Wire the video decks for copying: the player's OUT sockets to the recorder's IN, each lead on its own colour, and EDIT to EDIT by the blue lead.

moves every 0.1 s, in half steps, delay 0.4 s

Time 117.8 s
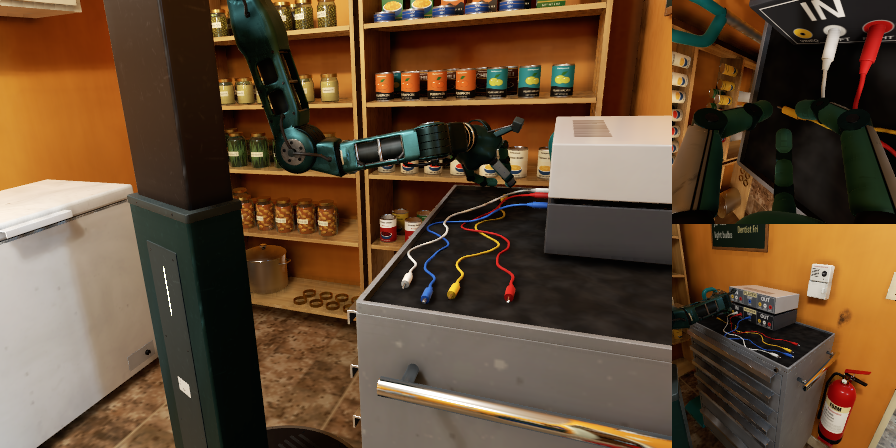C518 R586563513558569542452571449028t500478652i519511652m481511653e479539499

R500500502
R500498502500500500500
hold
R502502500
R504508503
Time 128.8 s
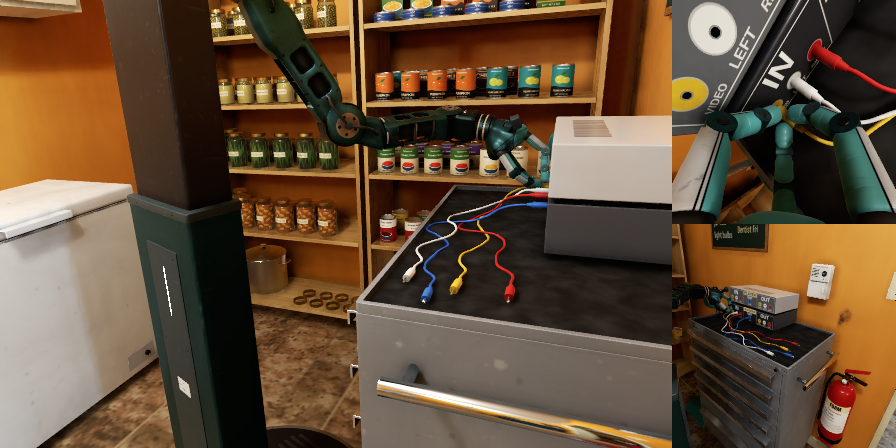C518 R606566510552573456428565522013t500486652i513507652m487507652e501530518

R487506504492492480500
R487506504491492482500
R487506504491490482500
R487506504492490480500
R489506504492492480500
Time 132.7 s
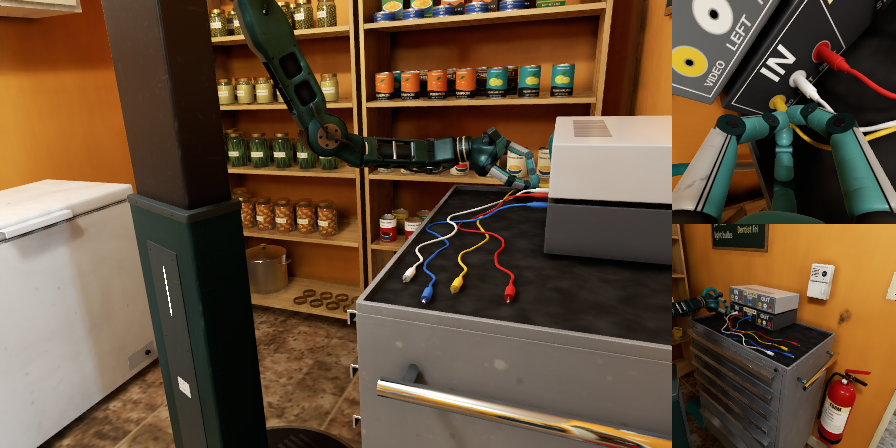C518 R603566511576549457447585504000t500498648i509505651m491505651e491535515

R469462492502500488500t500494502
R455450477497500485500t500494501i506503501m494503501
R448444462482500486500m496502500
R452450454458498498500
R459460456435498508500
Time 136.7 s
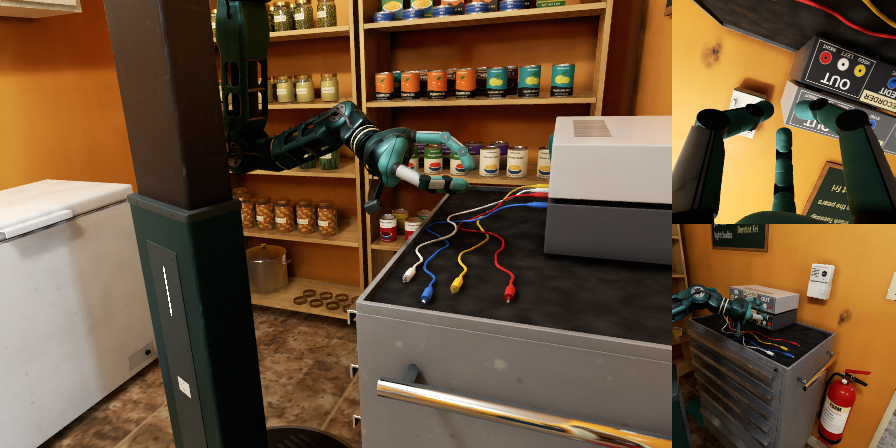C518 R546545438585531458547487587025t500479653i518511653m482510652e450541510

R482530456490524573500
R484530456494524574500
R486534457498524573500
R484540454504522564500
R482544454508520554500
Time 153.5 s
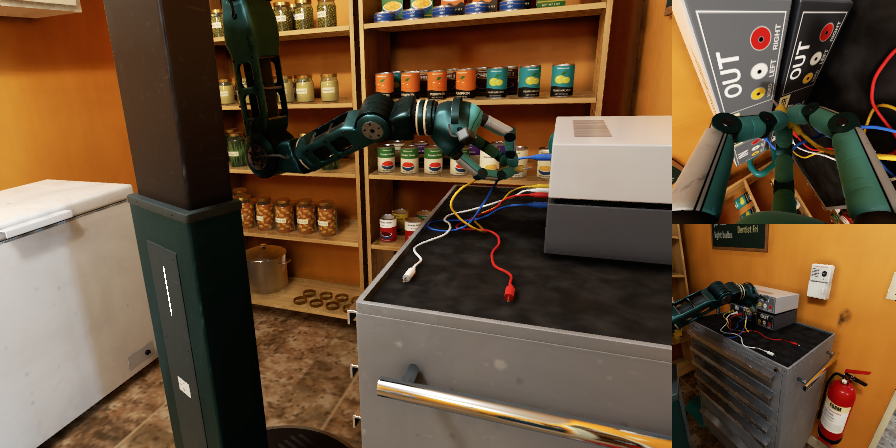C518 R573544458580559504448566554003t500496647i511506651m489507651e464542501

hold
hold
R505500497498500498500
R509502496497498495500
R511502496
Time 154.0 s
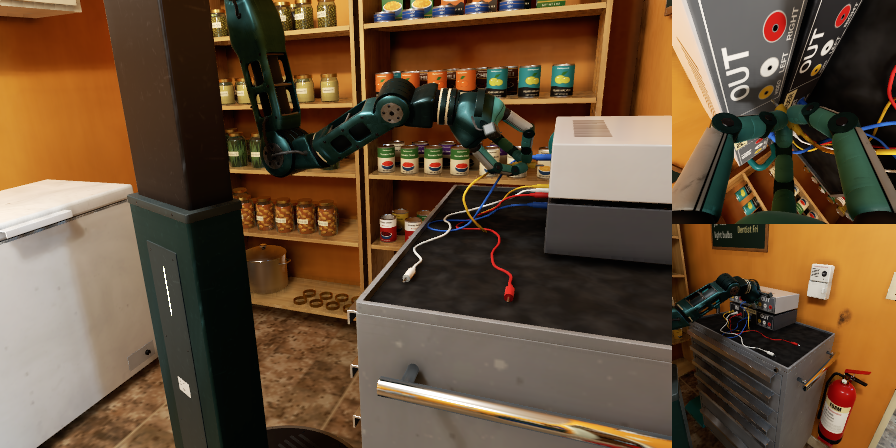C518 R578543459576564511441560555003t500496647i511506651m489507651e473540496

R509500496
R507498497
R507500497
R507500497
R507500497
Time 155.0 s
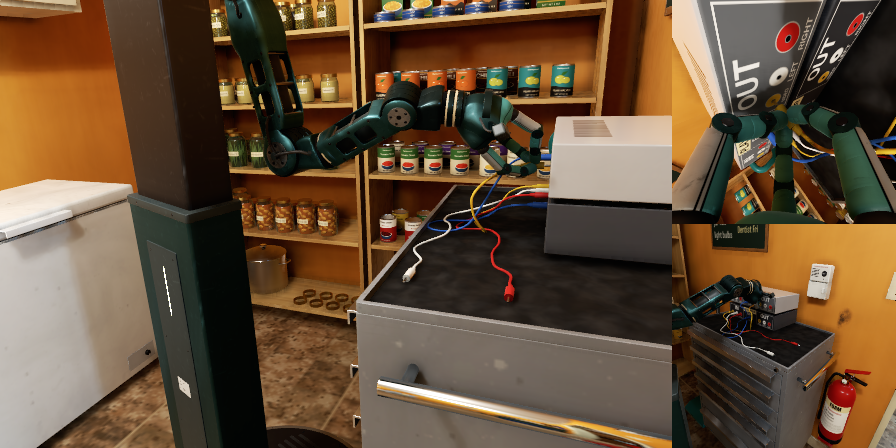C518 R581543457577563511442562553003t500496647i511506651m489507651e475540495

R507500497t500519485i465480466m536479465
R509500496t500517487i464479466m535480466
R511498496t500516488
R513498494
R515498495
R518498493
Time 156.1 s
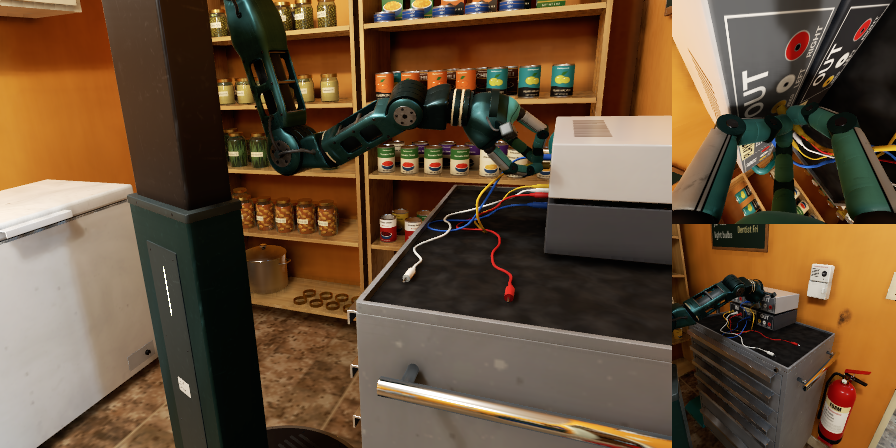C518 R584543456577563511442561553000t500501644i510506651m490506650e477539493

hold
R509500498t500512491i467481470m533481471
R500498500t500501499i480488486m520488486
R493498505t500487507i498499499m502499499
R484494507t500482508i505503502m495503502
R472486507495502493500i506503502m494504502
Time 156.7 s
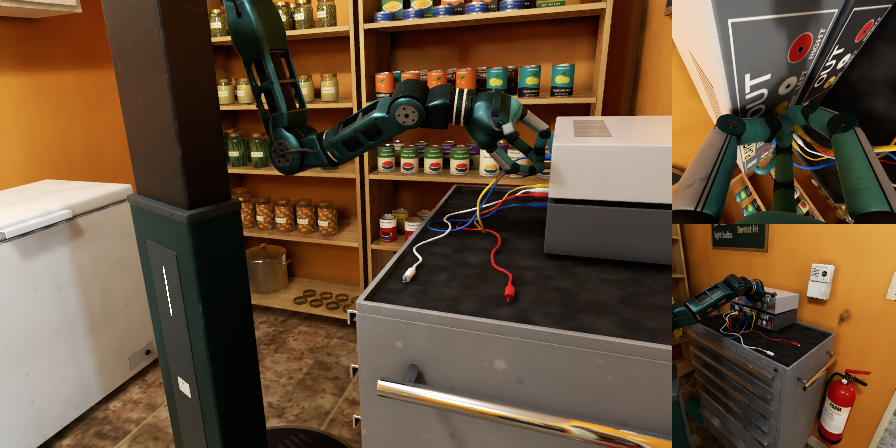C518 R584543456576564511441561553000t500501644i510506650m490506650e478539493

R464482507490504486500i506504502m493504503
R453486499482512476500t500493501i506504501m493504501
R445494492479520470500i504502500m496502500
R440504485479528472500
R441512479482532478500t500499500
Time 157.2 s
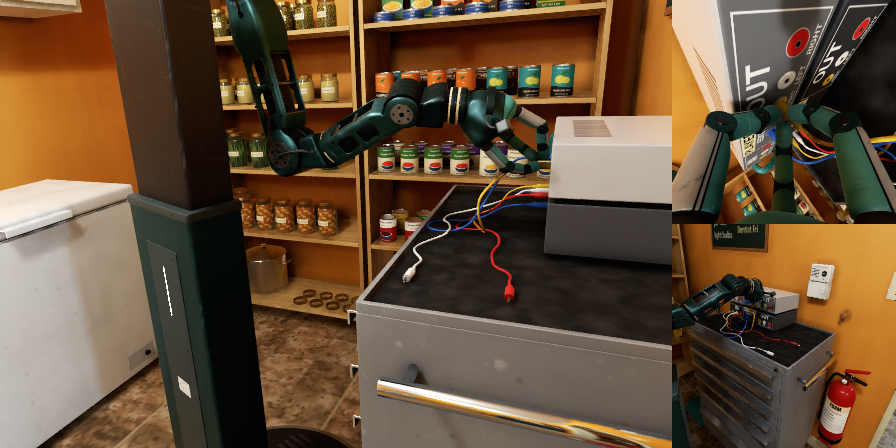C518 R581541457578562510443563553013t500485652i513507652m487507651e474540495

R441516477483536483500
R435524469486546487500
R429530464489554492500
R428538460494560501500
R432536461497560506500
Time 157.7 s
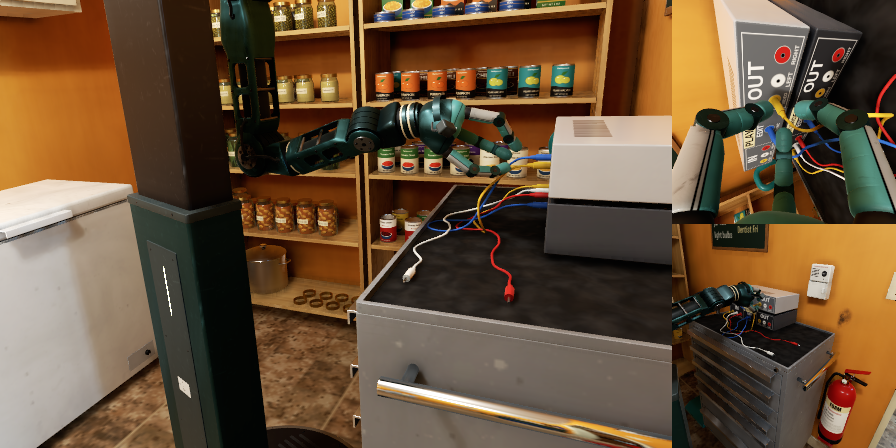C518 R567540454589543484469582549026t500479653i518511653m482511652e456542507

R438536462502560511500
R446534463507558516500
R453532467513556519500
R459530468517554517500
R463528471521552518500
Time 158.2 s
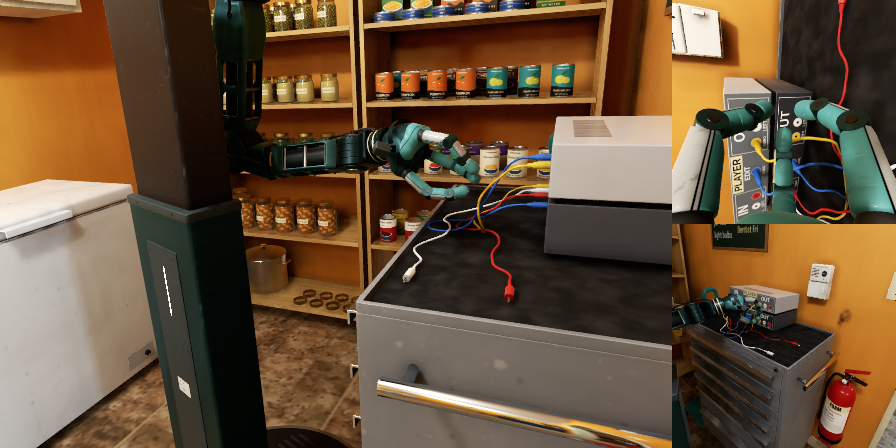C518 R549547444573536441496587549026t500479653i519511653m481511652e445540510

R467528471525552521500
R471528472527550521500
R475526473529546520500
R482524476527540519500
R486524479523534519500
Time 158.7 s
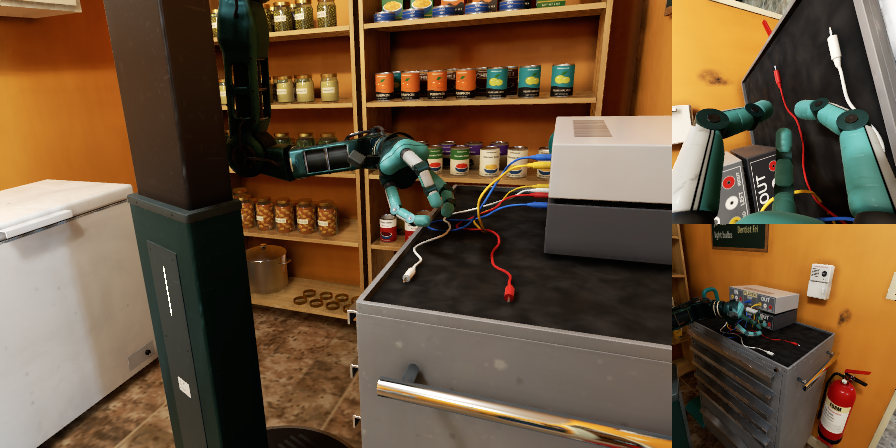C518 R535557434530553421510581558026t500479653i519511653m481511652e455542506

R491522484517524517500
R492518488512514512500
R497510493505506507500
R498504498502502502500
hold
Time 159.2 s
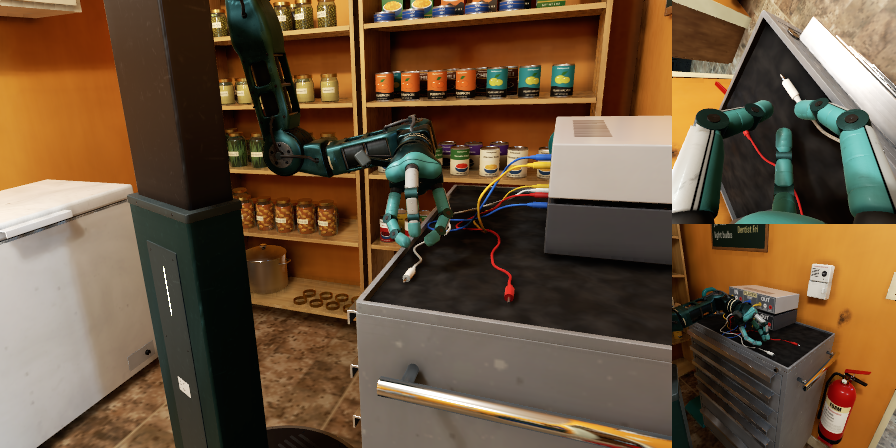C518 R527565428489573432522568570026t500479653i519511653m481511652e475540500

hold
hold
hold
hold
hold
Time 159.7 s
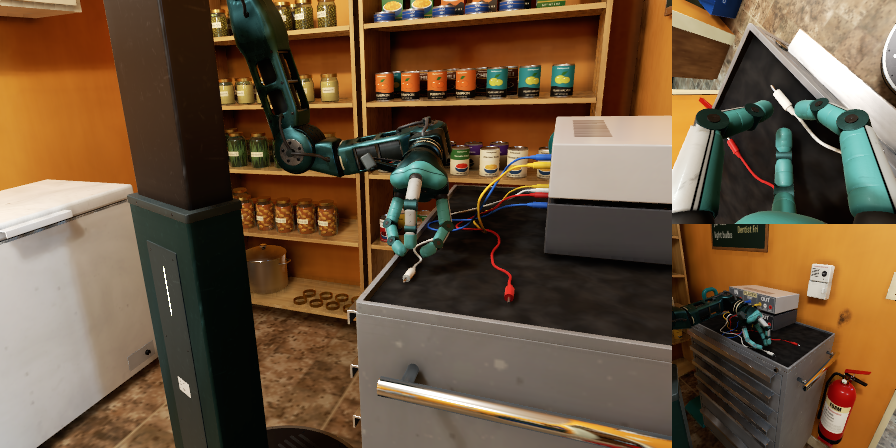C518 R526567427480575437523566572026t500479653i519511653m481511652e479539497

R498508489
R494516478500498500500
R491520472
R491520474500498500500
R494518480
R496516489t500503500i497498500m502499500
R499514496500502500500t500509500i493496500m507496500
R501518496500504498500t500502499i499500500m502499499
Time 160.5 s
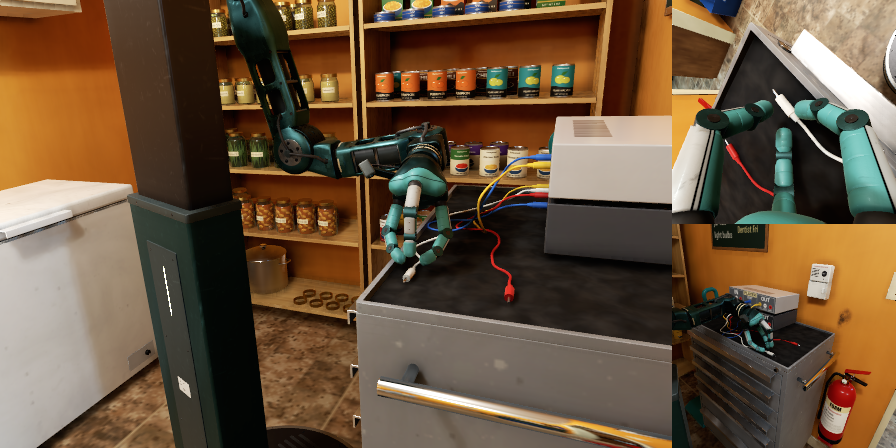C518 R525570423481575437522566572026t500479653i519511653m481511652e479539497

R503518493500508498500t500506498i494497498m507496497
R503518494500510500500t500509496i490494495m512493494
R500514498498512500500t500513495i489494494m515491493
R498514502498510500500
R498514500500506500500t500504498
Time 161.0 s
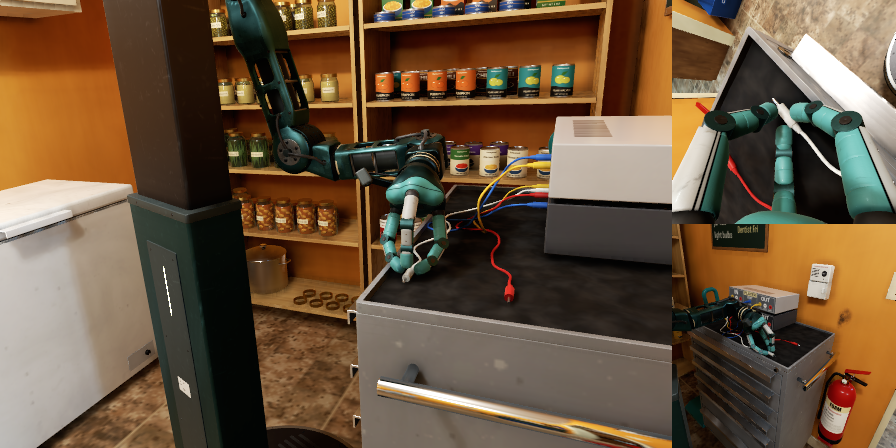C518 R524573421480576438523566572014t500484653i512507651m485508652e480539496

hold
R498506500
R498500500t500501499
R498500500t500502499m513493493
hold
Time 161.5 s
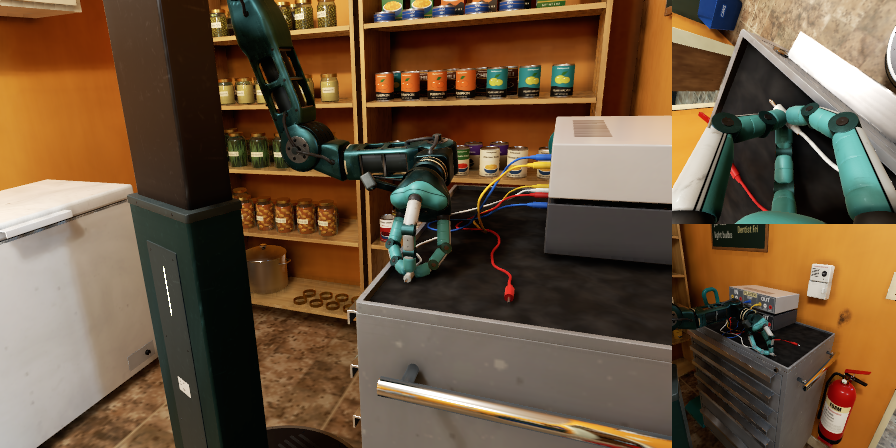C518 R524574420475575438529566569003t500494648i510505650m488507651e484538494

hold
R500486502497498493500
R501470504492494488500
R503468507486486485500
R506472509481478484500
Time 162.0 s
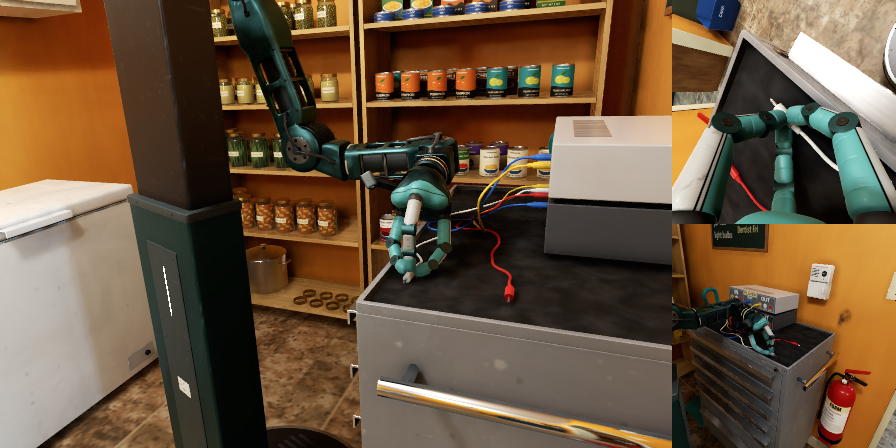C518 R524574420475575439529566569003t500495648i510506650m489507651e483538494

R506480511480476486500
R503490507
hold
R502500498
Rt500497501i494496497m506496497
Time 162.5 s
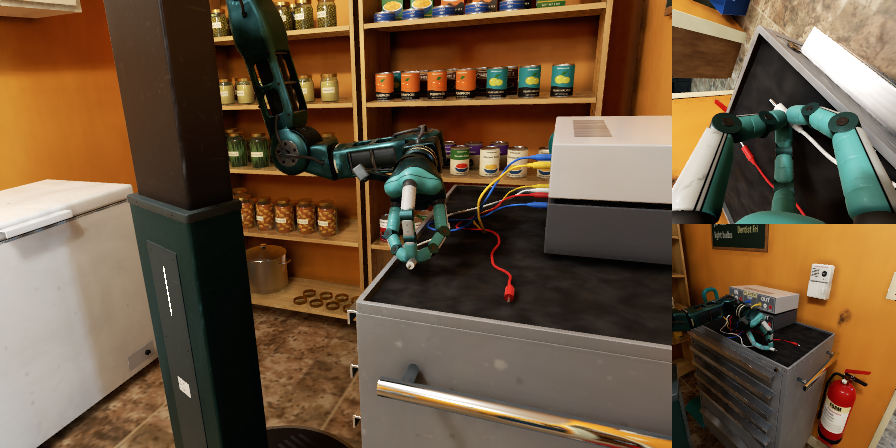C518 R525568421488571431529569566002t500495648i510506650m490506650e476540498

Rt500493503i499500500m500500501
Rm500500501
Rt500499500i495497497m505497497
Rt500507497i489494494m511494493
Rt500508496i489494494m511494493
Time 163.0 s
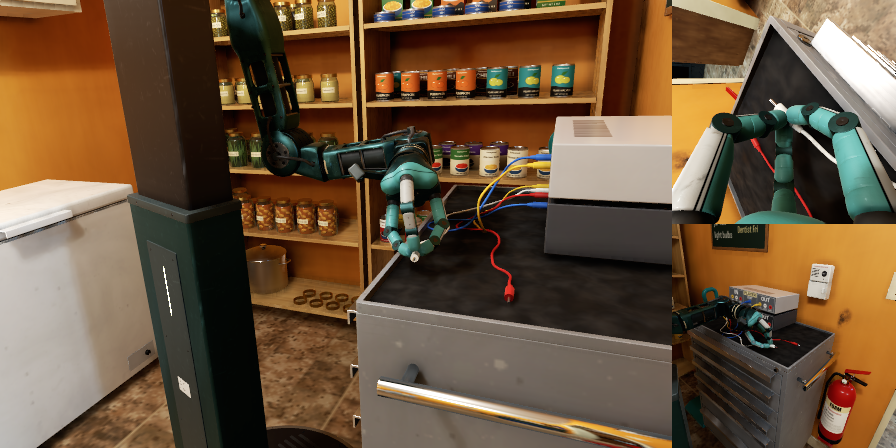C518 R526566422495568427527571565003t500494648i510506650m490506650e472541499

Rt500496503i505503504m496502503
Ri505503503
Rt500498501i502501501m499501501
Rt500499501i502501501m498501501
R502490502505504505500t500504499i495497498m505497498
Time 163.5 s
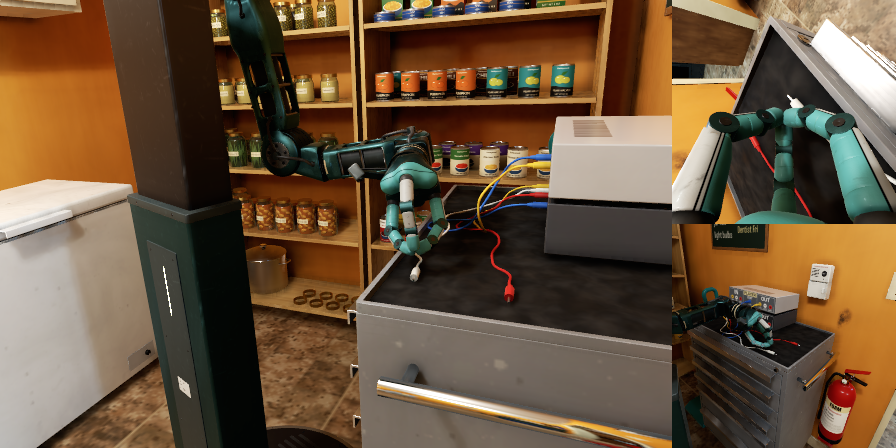C518 R526566422495568427527571564000t500492649i506504648m493504649e473541499

R504484503510512510500t500508497i490494495m510494495
R509496504516518513500t500500501i501501502m499501502
R511516504519522518500t500499501i501501501m499501501
R507534503515518515500t500501500i499500500m501500500
R502542500509510508500t500499501i501501501m499501501
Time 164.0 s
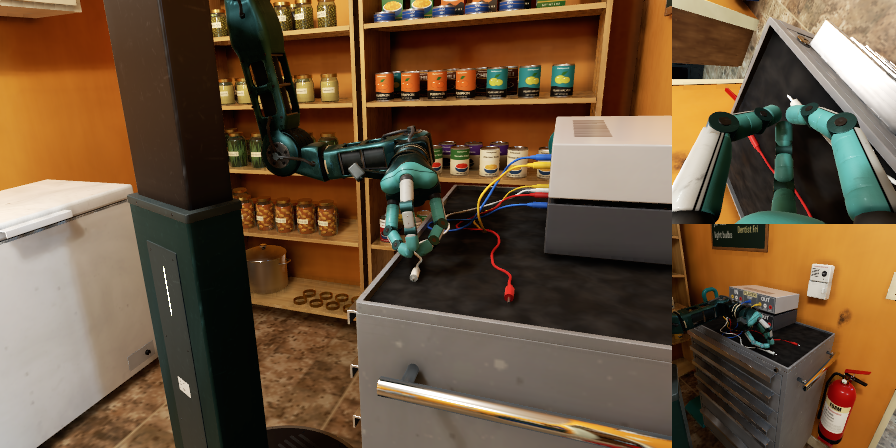C518 R526566422493569428527571565005t500489652i510506651m491505651e473540499

R500538500
R498526502
R500514502
R500508500
hold
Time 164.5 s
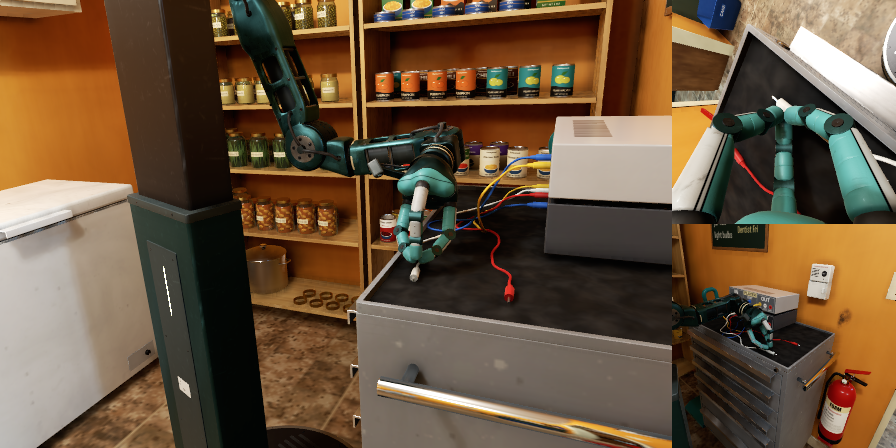C518 R527571423475575439529566570002t500491652i508505651m492505651e485537494

Rt500500499
hold
hold
Rt500501500
hold
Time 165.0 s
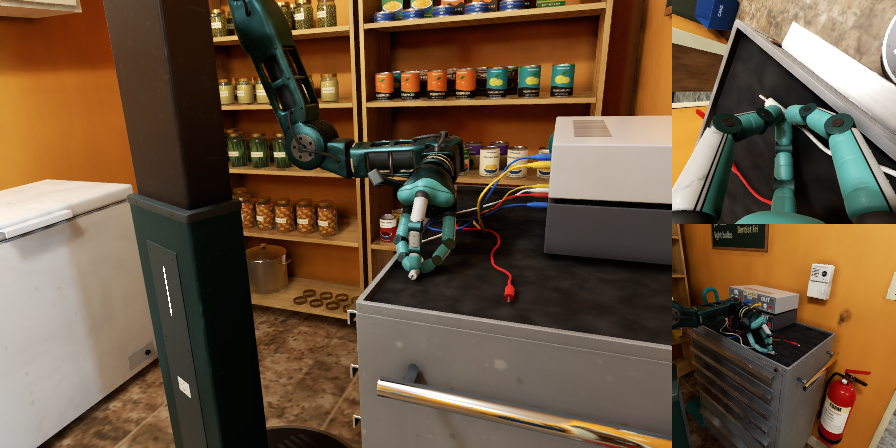C518 R527574423475575439529566569005t500489653i509505652m491505652e486537494

R500504498t500494500i507504501m493504500
R500502498t500488500i511506501m488507500
R500500498t500488499i512507500m487507500
R500498500t500495500i512507501m488507501
R500498500i510506502m490506502
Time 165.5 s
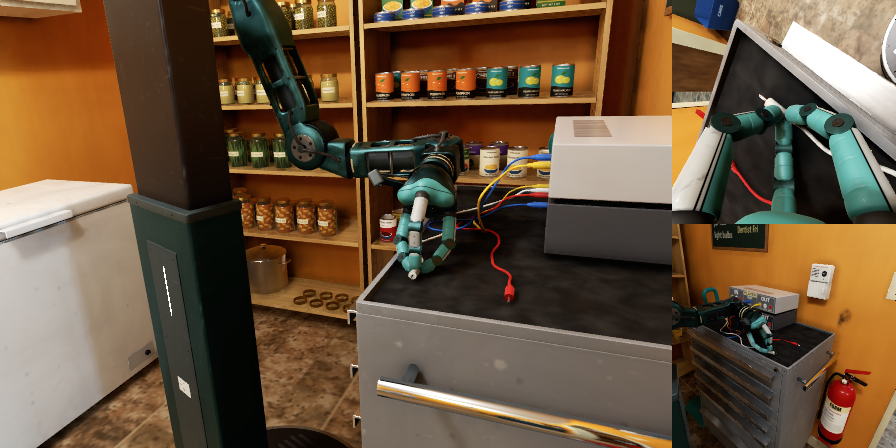C518 R527574423475575439529566569005t500489652i509505652m491505652e486537494

R500496502t500502501i508505502
R500486502t500501499i499500500m501500500
R499474504500498500500t500505497i492495497m509495497
R501464514500494500500t500509495i484491493m516491493
R506464532500486500500t500509496i486492493m514492494
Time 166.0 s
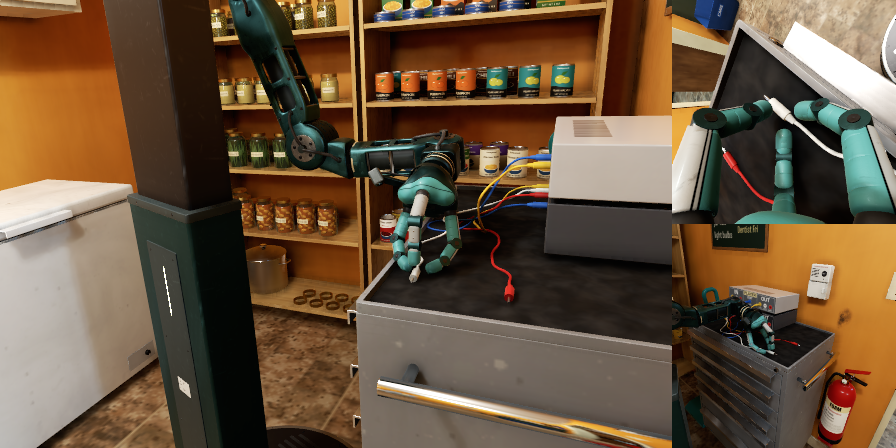C518 R527573423475576440529566570028t500478652i519511651m480511651e486537494

R506480534500484500500t500496503i505503503m495503503
R504504523500486500500m491505506
R502514509500492500500t500492504
R502510502
hold
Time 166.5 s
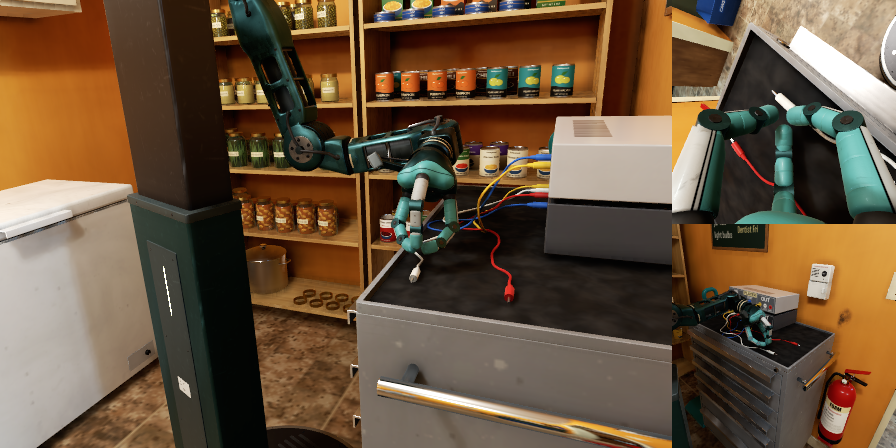C518 R528566426478576439526565571006t500487648i508505647m490506647e483538496

hold
hold
hold
hold
hold
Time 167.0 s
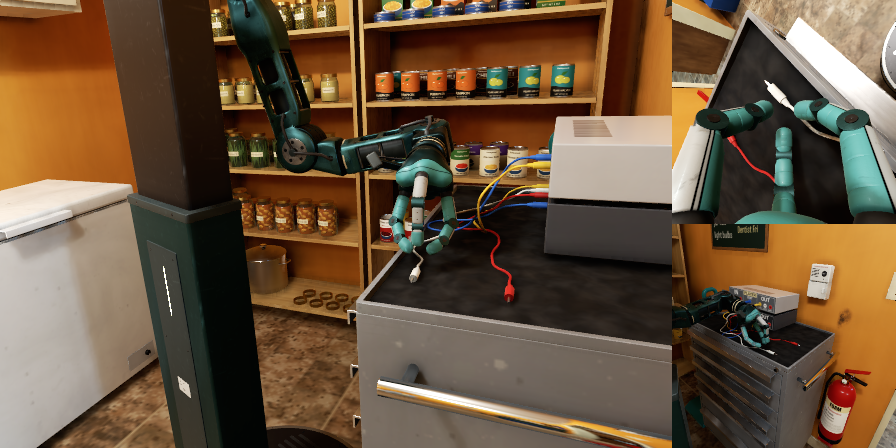C518 R529568429482576437521565573026t500479653i518511652m482511653e480539498

R498500498
hold
hold
hold
R498504491500496500500
R494510478500492500500
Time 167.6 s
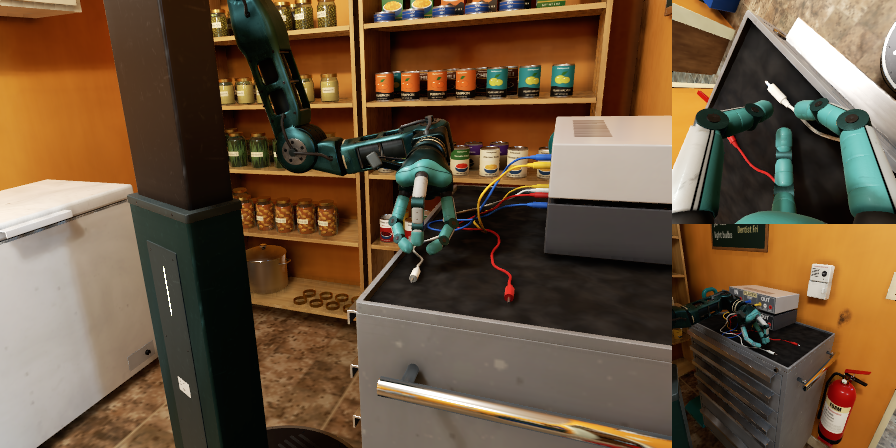C518 R529567429482576437521565573026t500479653i518511652m482511653e480539498

R491512474500490500500
R491512474498492500500
R491514474498492500500
R491514474500492500500
R494514480500494500500
R496516489t500503500i498499500m503499500
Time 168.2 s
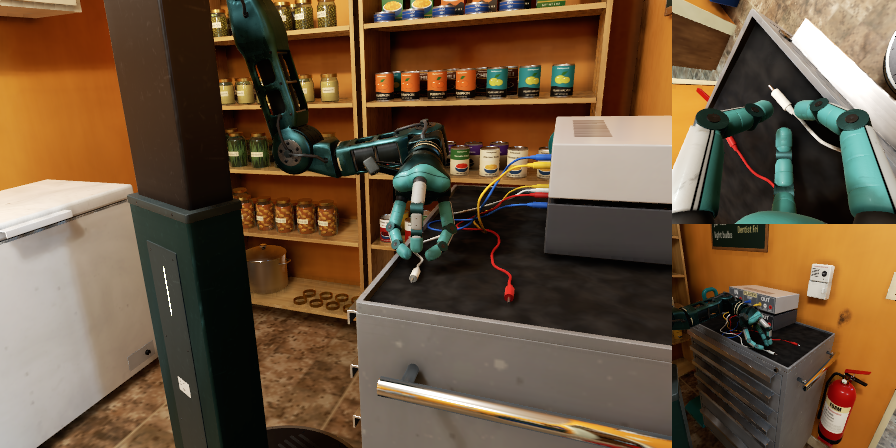C518 R528569426485576437518565574026t500479653i518511652m482511653e478540498

R499514496500502500500t500509500i493496500m507496500
R500512498500506500500t500502499i500500501m502499499
R498512500500508500500t500505498i494497498m506496498
R500512500500510500500t500509496i490494495m511494495
R500514500500512500500t500512495i487492493m514492493
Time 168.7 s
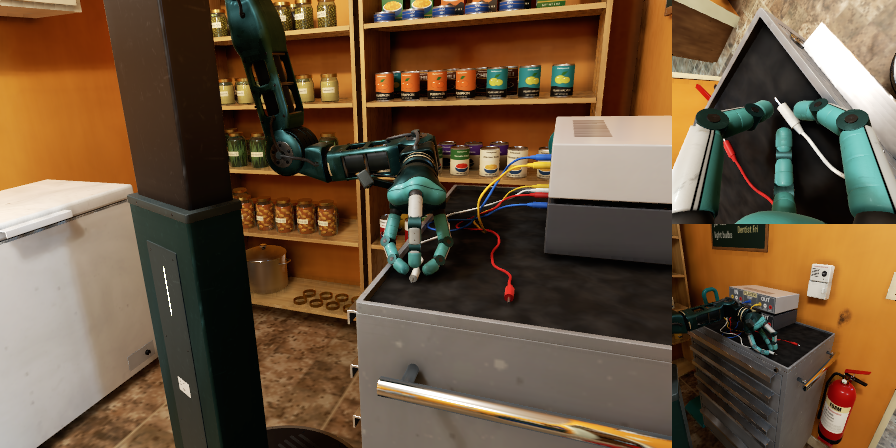C518 R526573420488575435514566574024t500479653i517510652m482510653e475540497

R500514500502512500500
hold
R500512500
R500506500t500501500
R500500500
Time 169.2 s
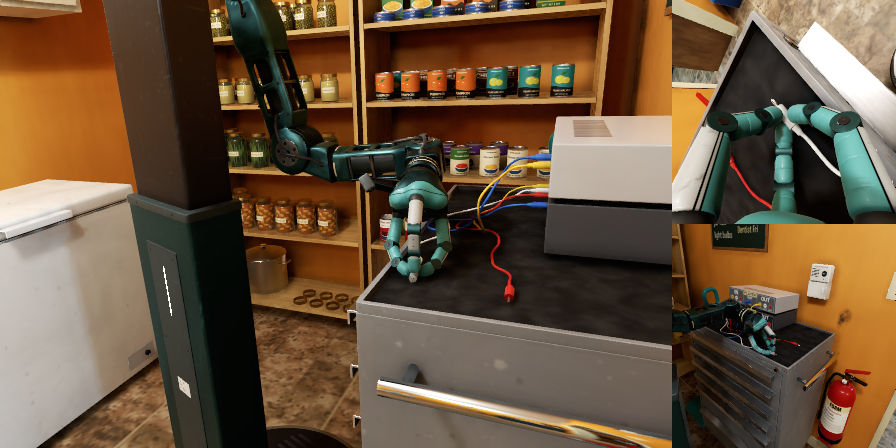C518 R526574420484575436520566572006t500492649i511506650m489506651e479539496

R500498500
Ri488493493m513493493
Ri487493493m513493493
Ri487493493m513493493
R500496500i487493493m513493493
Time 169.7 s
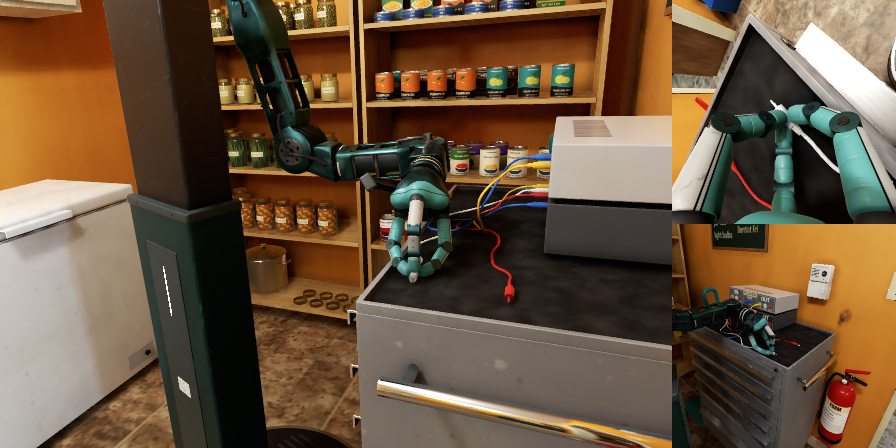C518 R526574420482576437521566572004t500494648i511506651m489506651e480539496

R502484502497498495500t500501499i488493493m512493493
R504472503492494490500
R503470507486486487500
R504472509482478486500
R508474514478472486500
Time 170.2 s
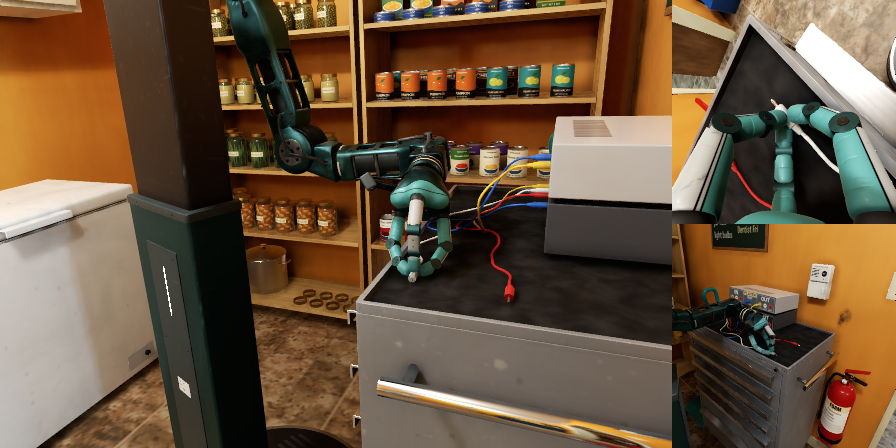C518 R526574420482576437521565573004t500495648i511506651m489506651e480539496

R513474517476468485500
R517476519476464485500
R518478522478462486500
R520478522480460488500
R522478522482460488500
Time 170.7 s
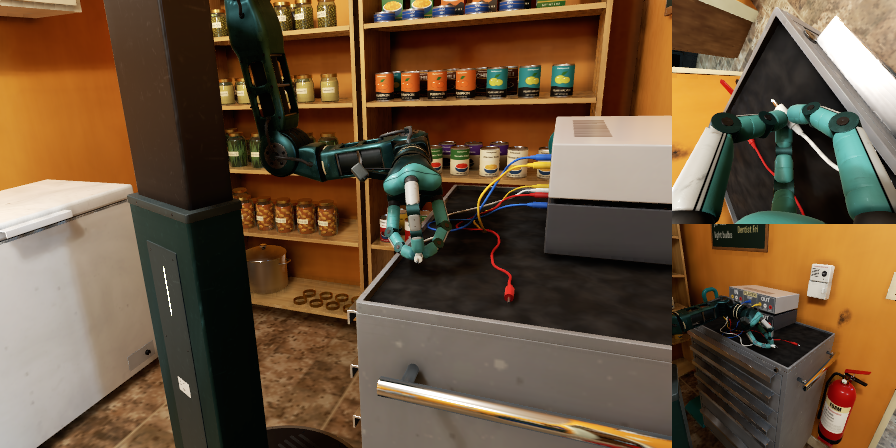C518 R528566421500568427519572567004t500495647i511506651m489506651e470541500

R526478525484458489500
R529478528488458490500
R531480530491456492500
R535478531493456493500
R539476532497454495500
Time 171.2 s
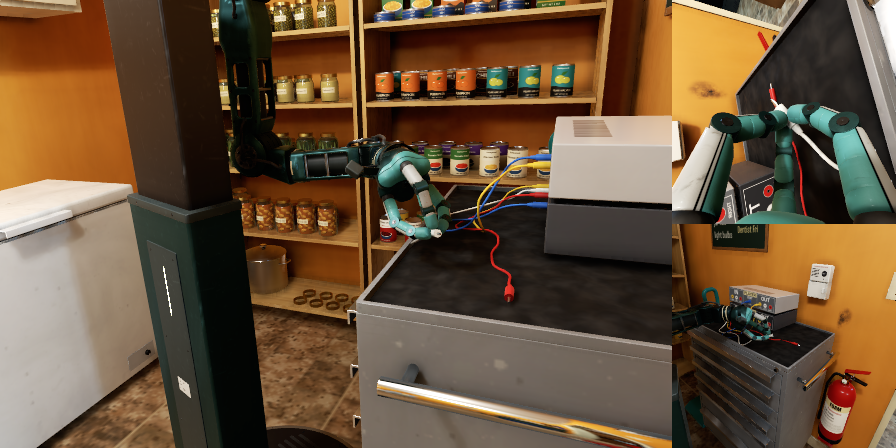C518 R534559427534551421506583556004t500495647i511506651m489506651e454542507

R542476534499454496500
R544476535502454500500
R548478536505456505500
R551476534511458508500
R554476537512458512500
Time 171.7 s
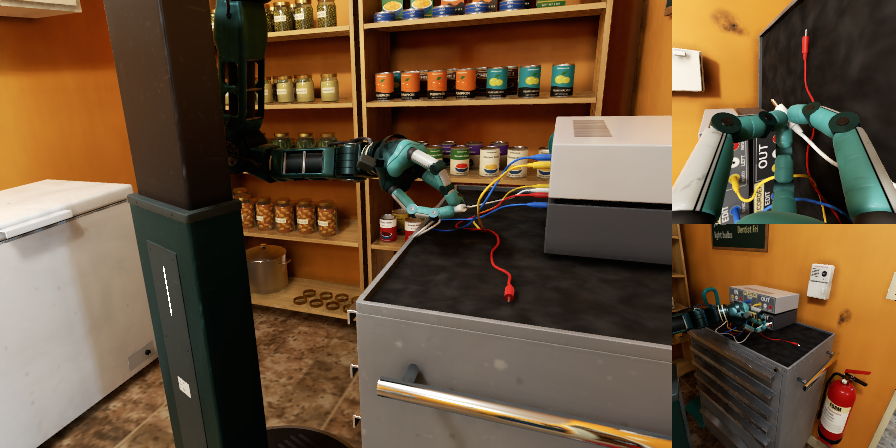C518 R544553435566542438491587549004t500495647i511506651m489506651e447540512

R558474535515460519500
R561476532516464523500
R560480526518472526500
R557484519520478526500
R547488509516486521500
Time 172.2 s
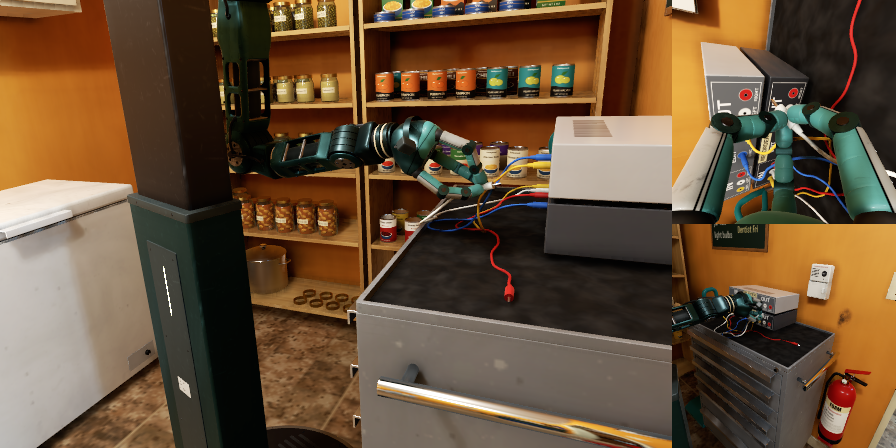C518 R557547445582549470468583546004t500495647i511506651m489506651e452541510

R536494501510492514500
R520498500505496507500
hold
R500498502
hold
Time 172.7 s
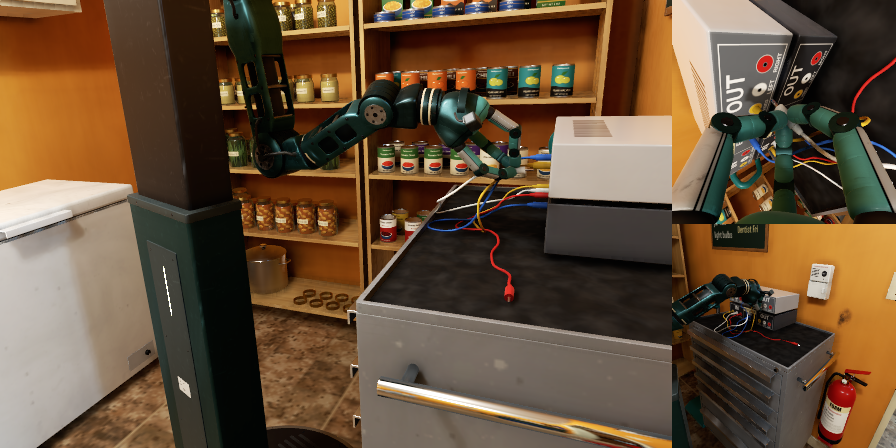C518 R572543451574568498441566547004t500495647i511506651m489506651e470541497

hold
R507502497498500498500
R511502496499498496500
R511502496
R507500495
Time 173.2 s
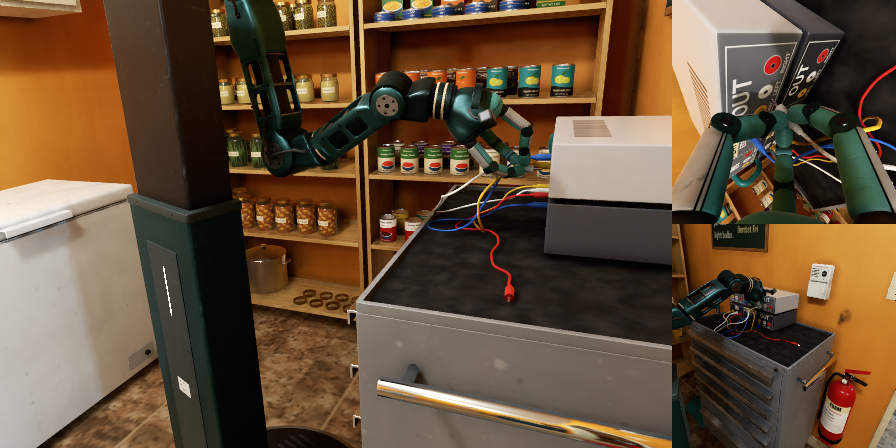C518 R574543451571570500438563548004t500495647i511506651m489506651e473540495

R507500497
R507498497
R509500498
R509500498
hold
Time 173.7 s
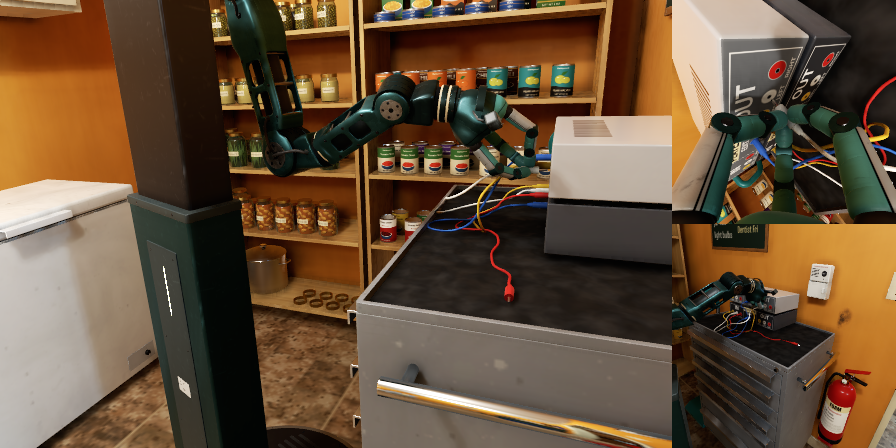C518 R577543450573569501439564547004t500495647i511506651m489506651e474540494

hold
hold
hold
R502500498
R504500499t500508495i478488484m522487484
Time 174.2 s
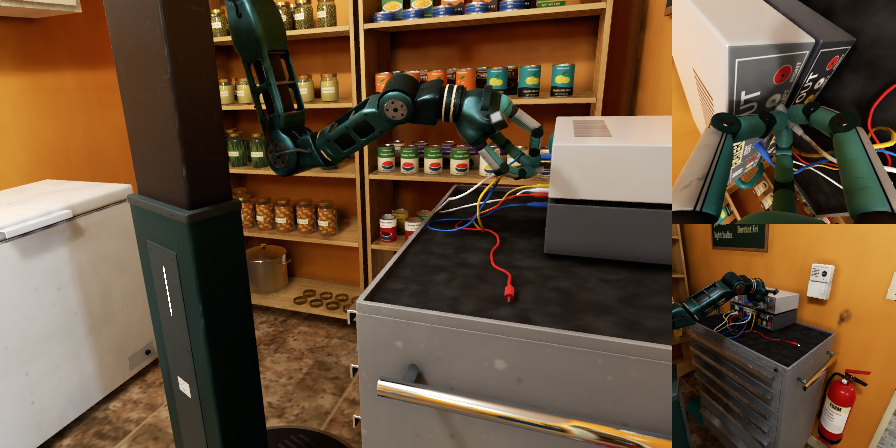C518 R578543450573569501439564547004t500495647i511506651m489506651e476539493

R507500497t500518487i467481470m533481470
R509500496t500519485i465480466m535480466
R511500494t500516487i466480467m534480467
R513500494t500514489
R515500495
R516498493
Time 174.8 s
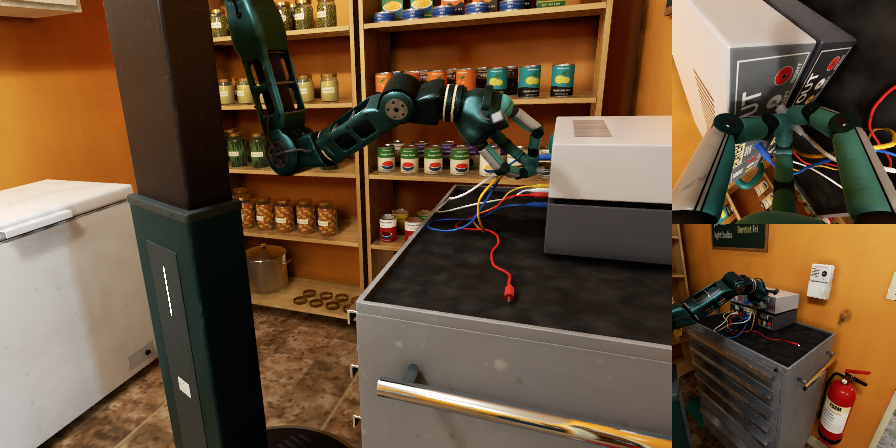C518 R579543450573569501439564547000t500500644i510506650m490505650e476539493

R518500491
R522502492
hold
hold
R509500498t500513490i466480468m534480468
